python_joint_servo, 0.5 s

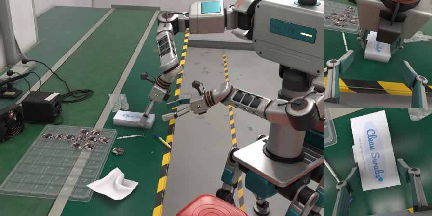R joints 86 45 -102 101 -154 100 82, 606 -352 782, 27 -32 -91, -76 -64 0, 88. L joints 63 -2 -95 87 14 -53 -96, 542 -274 823, 58 -70 -42, -77 -64 0, 108. Torso joints 250. Camera 1524 866 1586, -57 -69 -44, -78 63 2
right.servo_j([1.501, 0.787, -1.779, 1.768, -2.683, 1.737, 1.437])
right.gripper.move(0.088)
left.servo_j([1.103, -0.040, -1.657, 1.521, 0.246, -0.920, -1.675])
left.gripper.move(0.108)
torso.move(0.250)

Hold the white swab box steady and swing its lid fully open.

right.servo_j([1.597, 0.699, -1.812, 1.710, -2.615, 1.829, 1.492])
right.gripper.move(0.072)
left.servo_j([1.101, -0.047, -1.659, 1.506, 0.240, -0.910, -1.675])
torso.move(0.251)
